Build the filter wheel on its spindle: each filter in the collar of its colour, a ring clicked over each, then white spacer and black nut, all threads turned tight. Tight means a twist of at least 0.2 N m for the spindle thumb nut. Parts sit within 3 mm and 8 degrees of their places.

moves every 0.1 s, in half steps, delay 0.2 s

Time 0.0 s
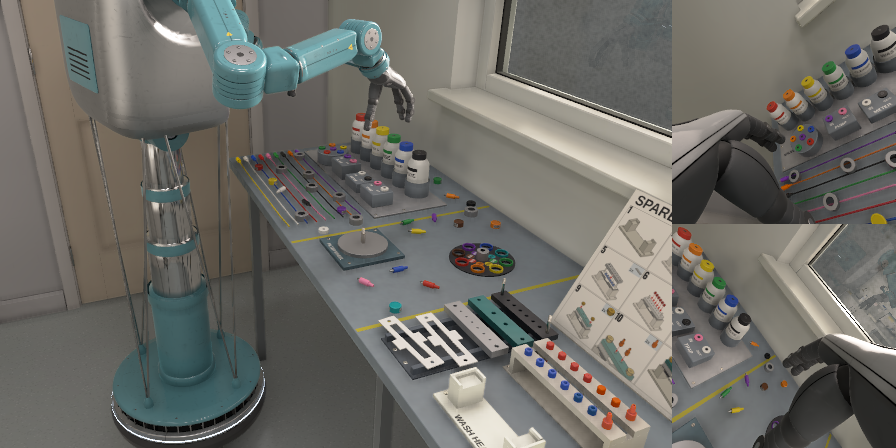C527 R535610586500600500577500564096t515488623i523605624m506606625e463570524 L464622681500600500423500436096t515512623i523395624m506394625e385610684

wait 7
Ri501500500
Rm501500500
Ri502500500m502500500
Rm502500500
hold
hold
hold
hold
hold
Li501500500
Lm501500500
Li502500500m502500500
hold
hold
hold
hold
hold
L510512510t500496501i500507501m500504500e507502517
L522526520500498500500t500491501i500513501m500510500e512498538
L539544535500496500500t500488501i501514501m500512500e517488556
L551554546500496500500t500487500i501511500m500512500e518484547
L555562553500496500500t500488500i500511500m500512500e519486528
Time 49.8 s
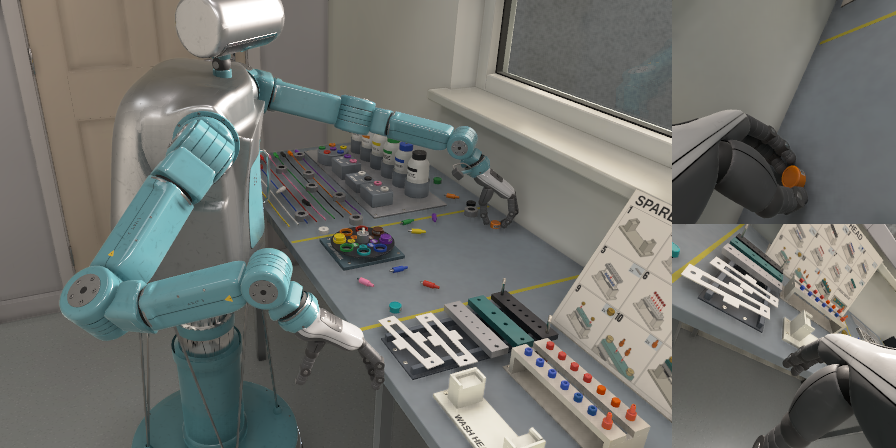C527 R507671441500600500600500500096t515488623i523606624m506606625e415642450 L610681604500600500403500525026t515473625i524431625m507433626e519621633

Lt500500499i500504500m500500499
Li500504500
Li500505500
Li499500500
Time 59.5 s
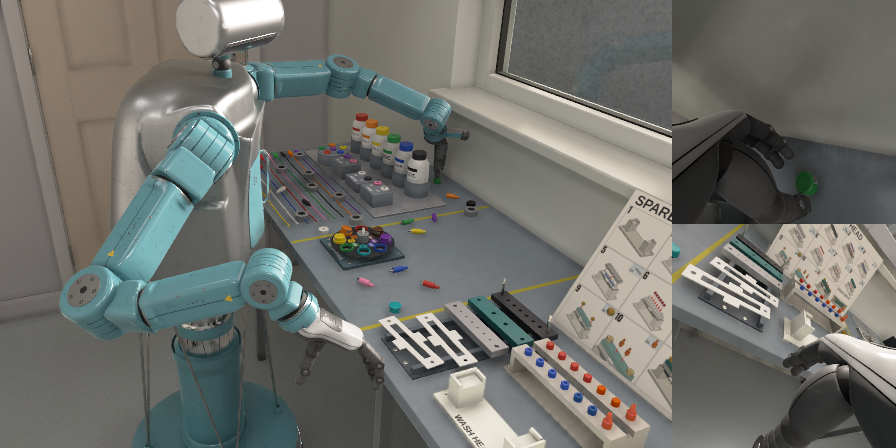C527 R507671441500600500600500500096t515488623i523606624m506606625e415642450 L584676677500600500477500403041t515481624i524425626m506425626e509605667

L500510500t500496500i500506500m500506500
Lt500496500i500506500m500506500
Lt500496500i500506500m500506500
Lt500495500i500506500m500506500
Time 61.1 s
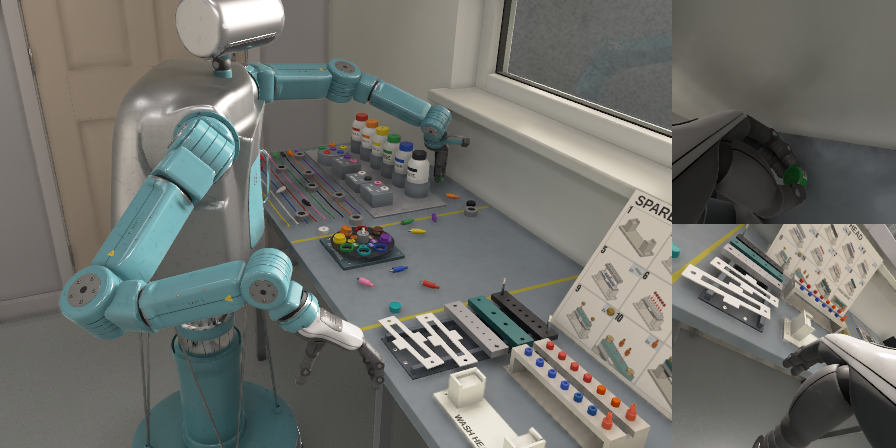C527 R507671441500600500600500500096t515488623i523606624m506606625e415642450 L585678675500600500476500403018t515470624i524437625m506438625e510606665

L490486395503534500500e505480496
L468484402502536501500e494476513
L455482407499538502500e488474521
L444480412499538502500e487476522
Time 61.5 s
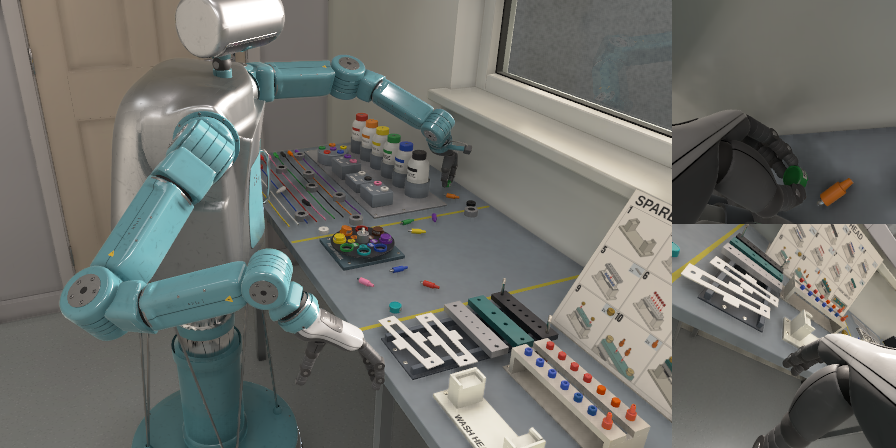C527 R507671441500600500600500500096t515488623i523606624m506606625e415642450 L586675655501600504458504409018t515470624i524437625m506438625e513603661

L439478416499538502500e485476521
L435480418498538503500e487478518
L432478419498538503500e489482516
L429480421498538503500e493480507
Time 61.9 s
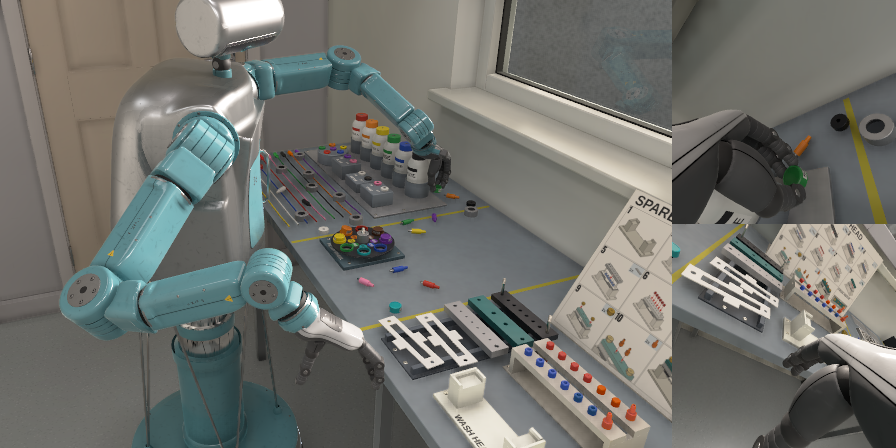C527 R507671441500600500600500500096t515488623i523606624m506606625e415642450 L575671636502600504435504424018t515470624i524437625m506438625e510598665

L430478422498540503500e495480504
L430478422499540504500
L429482421498538506500
L430480419498538503500
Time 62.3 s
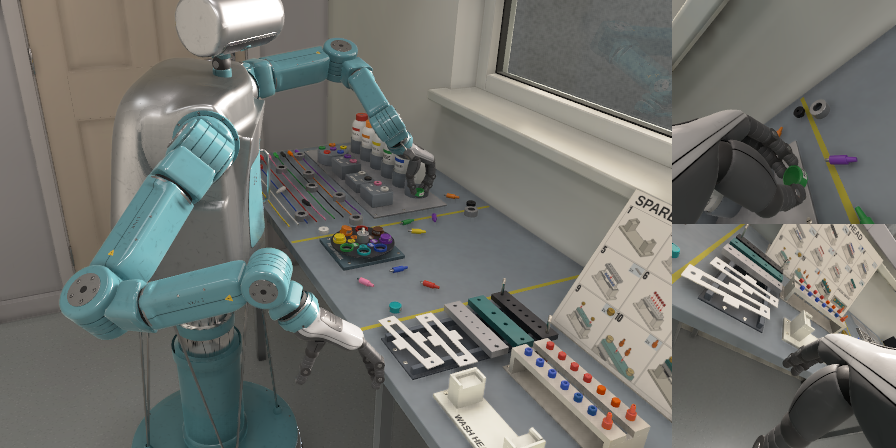C527 R507671441500600500600500500096t515488623i523606624m506606625e415642450 L560666620501600503416503446018t515470624i524437625m506438625e509593667

L428482418498540503500e513486475
L430486419499540504500e517482468
L432490419499538504500
L432496419499538502500
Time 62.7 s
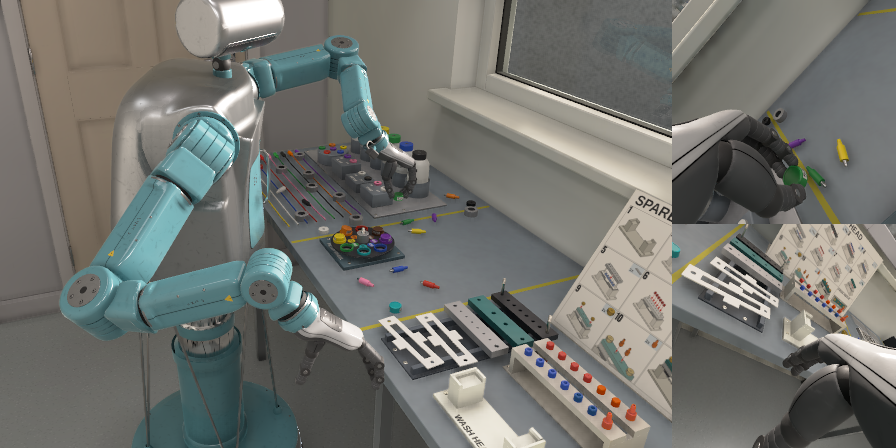C527 R507671441500600500600500500096t515488623i523606624m506606625e415642450 L545662603500600502404501471018t515470624i524437625m506438625e510591664

L434500417499538502500
L435506415497538500500e527504441
L439514413497538500500e527508431
L440524412497538500500e527518423
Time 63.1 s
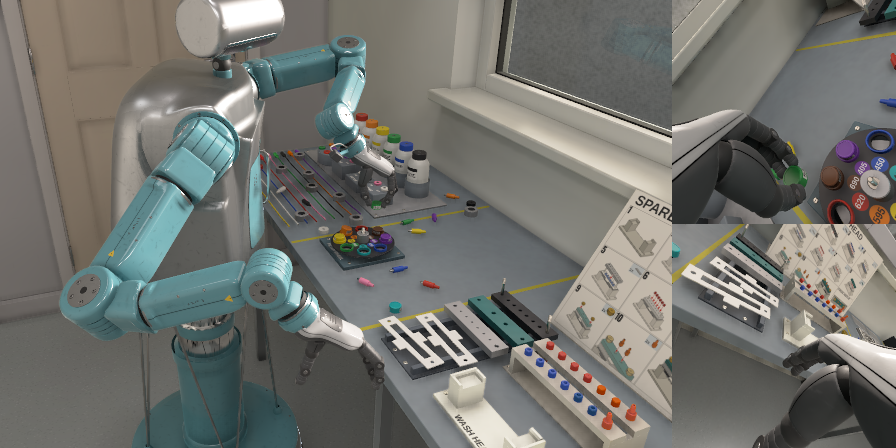C527 R507671441500600500600500500096t515488623i523606624m506606625e415642450 L530661587499600502400499499018t515470624i524437625m506438625e515590654

L445532415497538500500e523528426
L457538436497528500500e515532440
L473534459498518499500
L487522481
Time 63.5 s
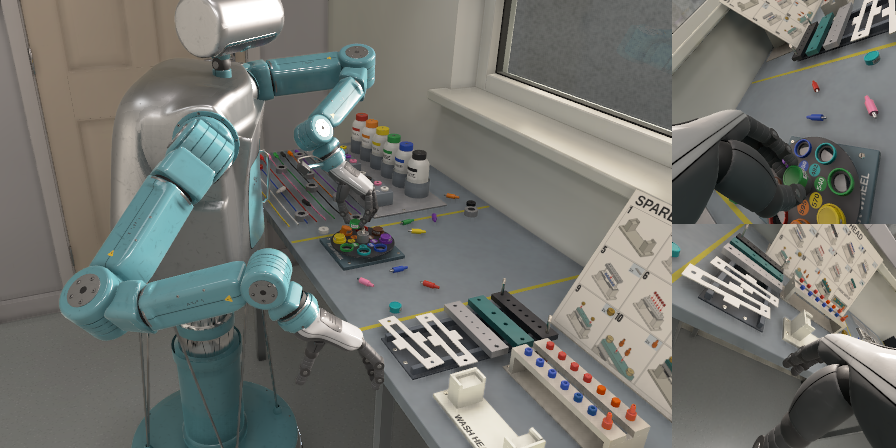C527 R507671441500600500600500500096t515488623i523606624m506606625e415642450 L517666569499600501404499527018t515470624i524437625m506438625e521593639

hold
L500502500499500502500
hold
hold
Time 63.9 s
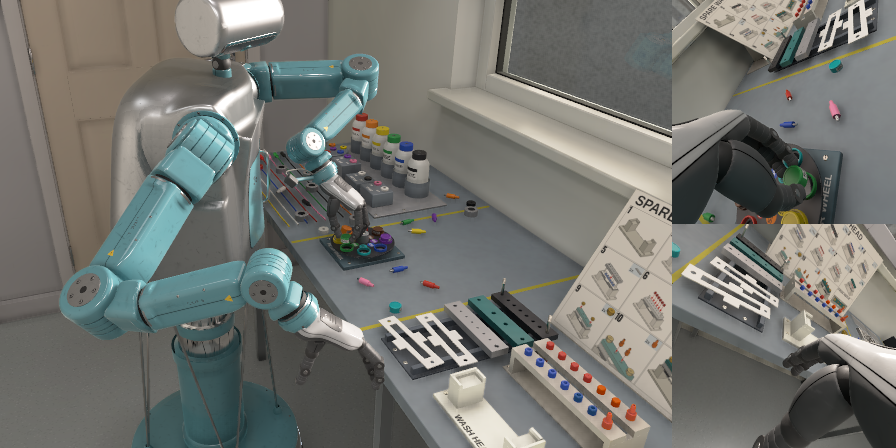C527 R507671441500600500600500500096t515488623i523606624m506606625e415642450 L513670563500600501406500534018t515470624i524437625m506438625e522597633

L500510503
L499520504
L500520503
L502514501
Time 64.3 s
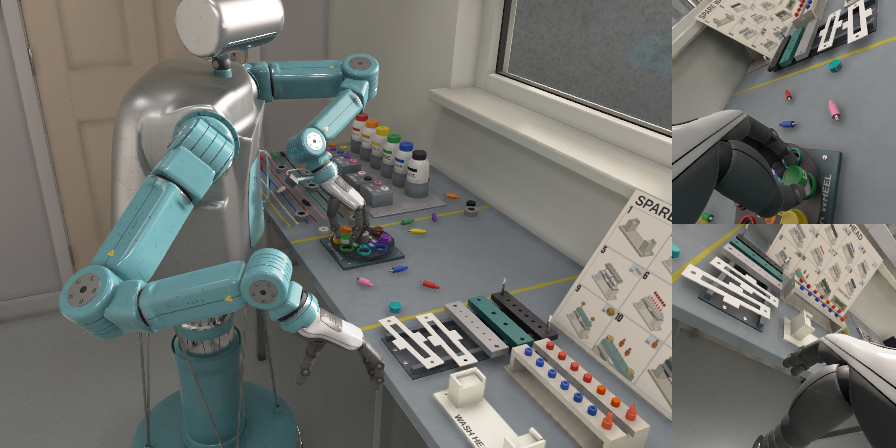C527 R507671441500600500600500500096t515488623i523606624m506606625e415642450 L513671563499600500406499534018t515470624i524437625m506438625e522598633

L500510500
L499510502
hold
hold
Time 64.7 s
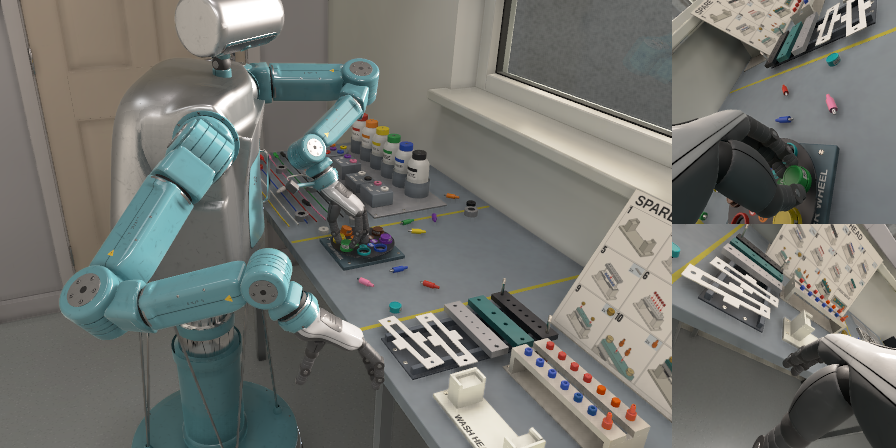C527 R507671441500600500600500500096t515488623i523606624m506606625e415642450 L513674564499600500406499534018t515470624i524437625m506438625e522601634

L498502499
Li499507498
hold
L498502499500502500500t500495499i499503499m500502499
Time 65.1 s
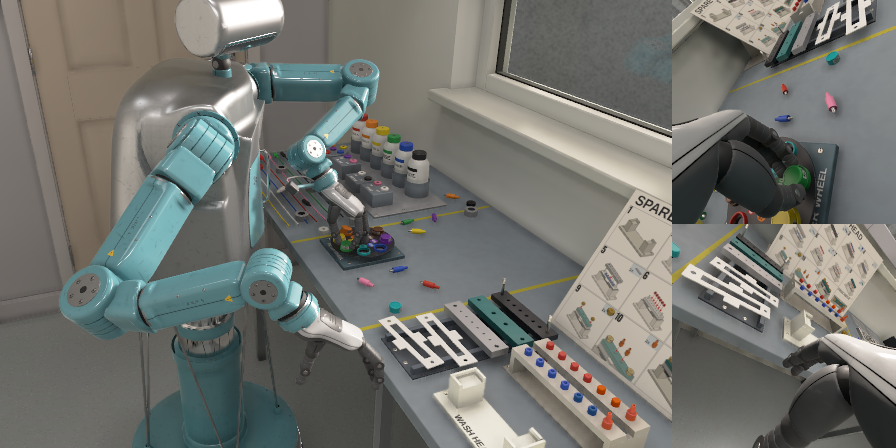C527 R507671441500600500600500500096t515488623i523606624m506606625e415642450 L513675564500600500406500534018t515470624i524437625m506438625e522601633

L498502499500504500500t500499500i500499500m500500501
L498502499500506500500t500501500m500499500
L500502500500506500500t500501500i500498500m500498500
L500502500500506500500t500502500i500498500m500497500
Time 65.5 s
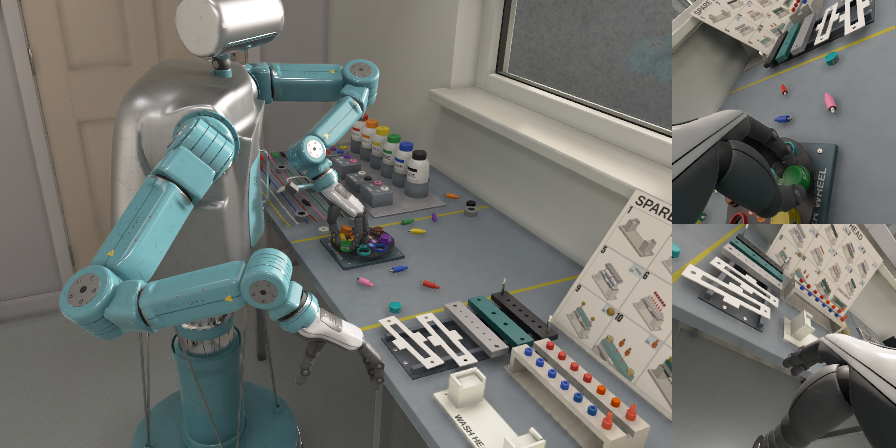C527 R507671441500600500600500500096t515488623i523606624m506606625e415642450 L513675564500600500406500535019t515471624i524436625m506438625e522601634

Lt500502500i500497500m500496501
Lt500505500i500494500m500491501
L500500500t500503500m500490501
Lt500502500
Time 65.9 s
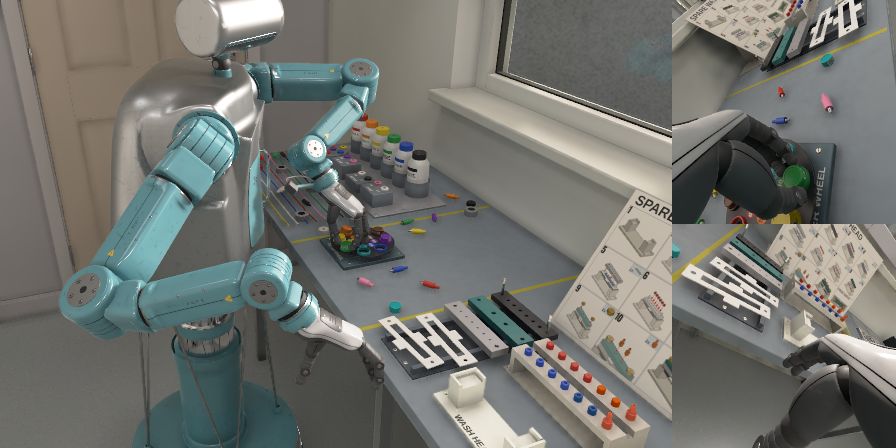C527 R507671441500600500600500500096t515488623i523606624m506606625e415642450 L513675564500600500408500539023t515473624i524434626m506437624e521601634

L499496502t500502500m500498500
L501482506t500506500i499495500m500496500e500478507
L506464516500504503500
L517450546502514504500
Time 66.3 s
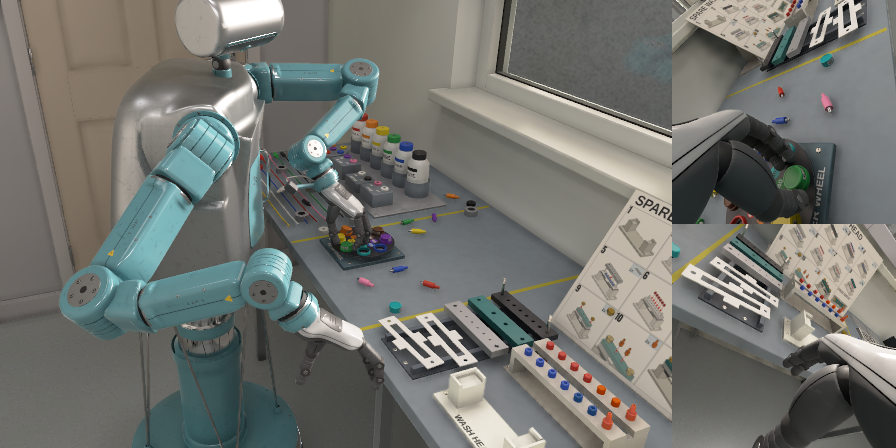C527 R507671441500600500600500500096t515488623i523606624m506606625e415642450 L513675564500600500408500539034t515477624i524429626m506427625e521601634

L525444576503524507500
L528446593503528507500e436430636
L526452599503528507500
L519462601504530505500
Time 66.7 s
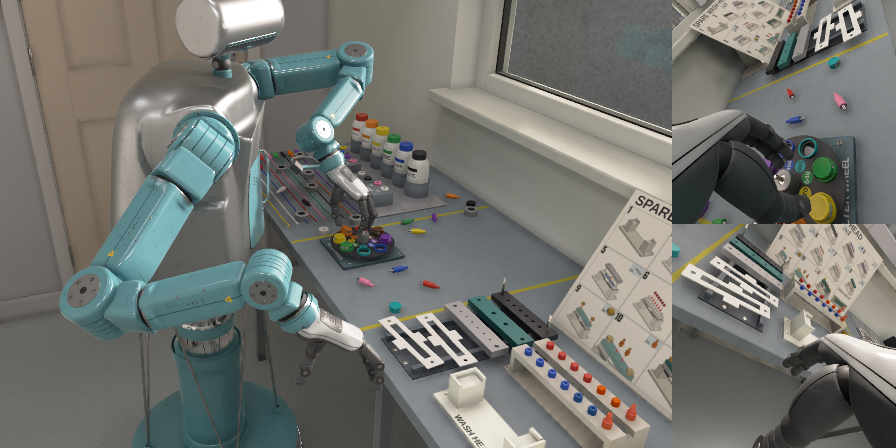C527 R507671441500600500600500500096t515488623i523606624m506606625e415642450 L516666573497600502412497547043t515482624i523424626m506424625e517590649

L511476606504532505500
L503496607503532502500e393520608
L492514606503530500500e387554602
L478532604503528500500e382576586
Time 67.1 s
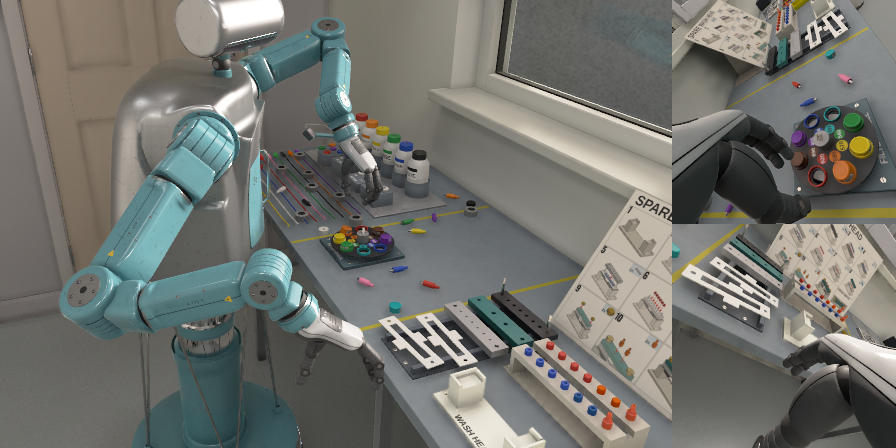C527 R507671441500600500600500500096t515488623i523606624m506606625e415642450 L521658594494600505424493565043t515482624i523424626m506424625e499582676

L470542599501526498500e379574569
L460548596501528496500e368566552
L450546589501528496500
L436538585500530497500
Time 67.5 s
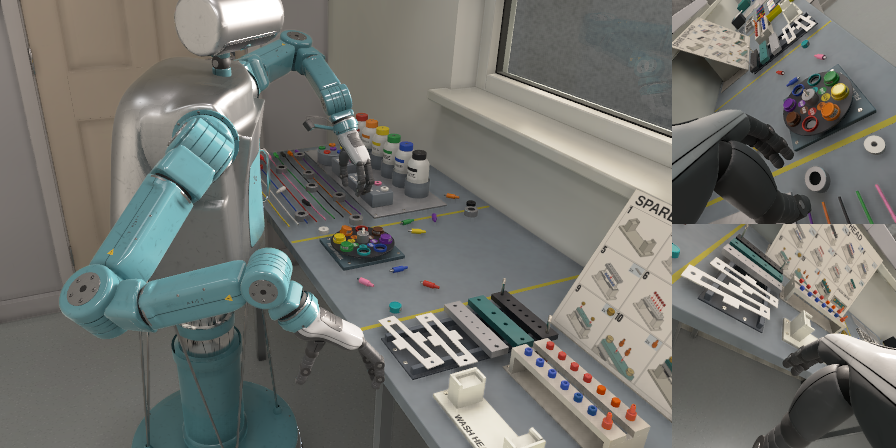C527 R507671441500600500600500500096t515488623i523606624m506606625e415642450 L517663615496600506439493579043t515482624i523424626m506424625e475595695

L425532579500532497500
L417524574498532499500e367524495
L410514566498532499500
L404506557497532500500
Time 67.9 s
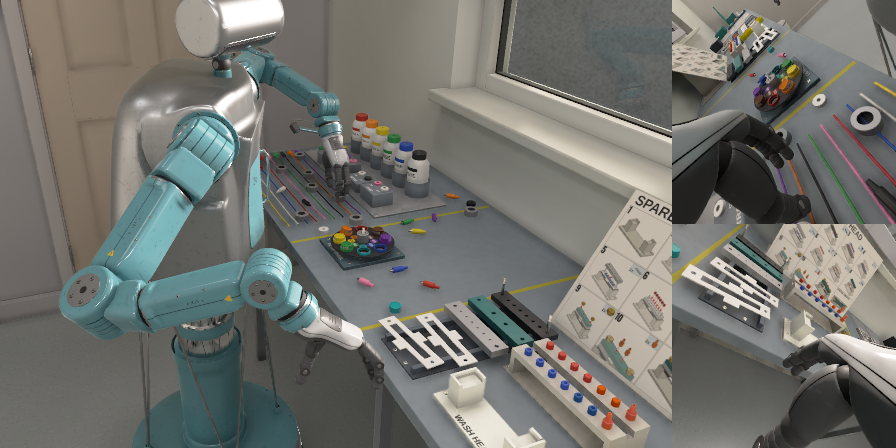C527 R507671441500600500600500500096t515488623i523606624m506606625e415642450 L505671633500600505456496590043t515482624i523424626m506424625e446605701

L400502549497532500500e385508461
L398502548499532502500e397504455
L401502548498532503500e412496455
L419506539498526503500e438494464
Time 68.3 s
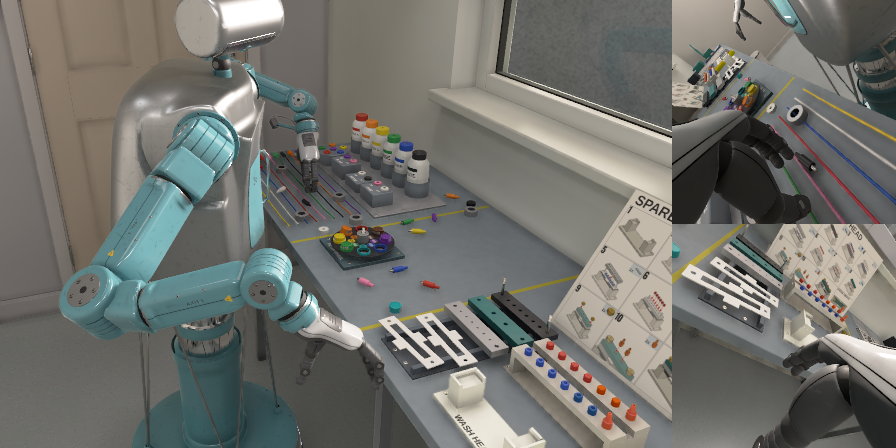C527 R507671441500600500600500500096t515488623i523606624m506606625e415642450 L486673646501600502477499597043t515482624i523424626m506424625e419607695

L443510529499518502500
L470508515500510503500
L490502508
L499500502502502501500
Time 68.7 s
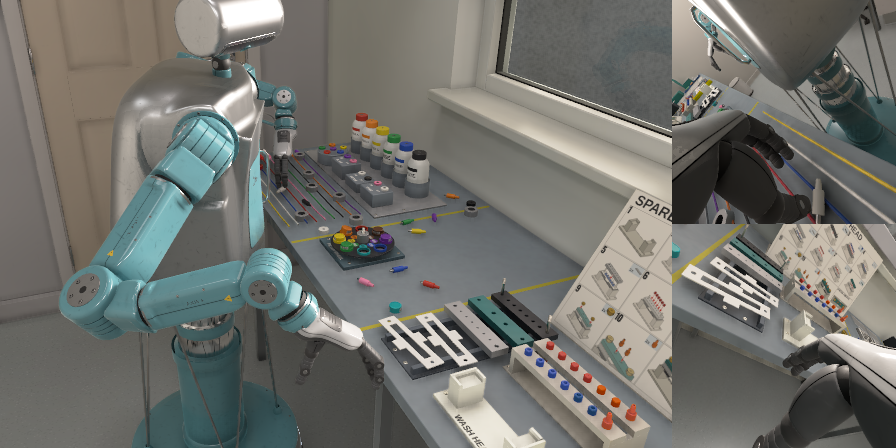C527 R507671441500600500600500500096t515488623i523606624m506606625e415642450 L469674654501600499494501600043t515482624i523424626m506424625e404607687

hold
hold
B499503500
B495512500
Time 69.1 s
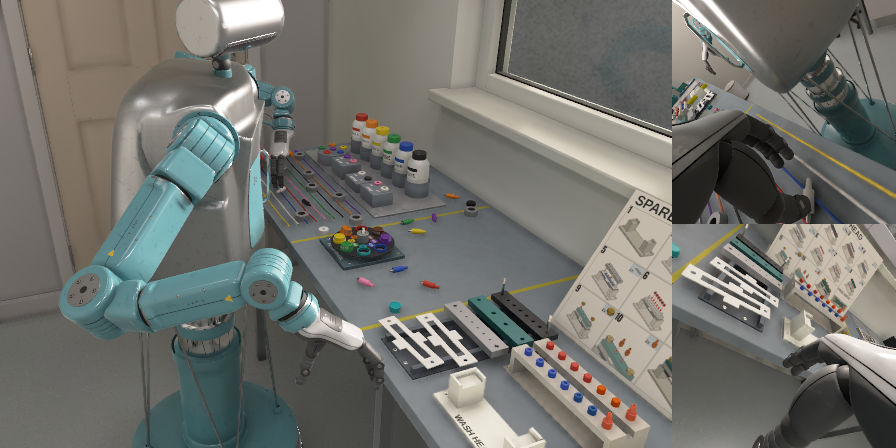C527 R507671441500600500600500500096t515488623i523606624m506606625e415642450 L467675655500600500496500600043t515482624i523424626m506424625e403606687

B490526499
B484539499
B480548499
B478553499
